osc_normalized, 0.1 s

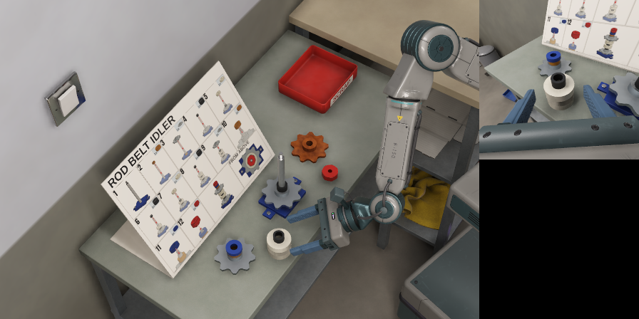R 306 588 60, 55 72 -43, 79 -61 0, 76. Camera -399 1219 1621, 49 -35 -80, -64 -76 -6

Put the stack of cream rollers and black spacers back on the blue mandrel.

[0.024, 0.036, -0.069, 0.000, 0.000, 0.000, -0.38]
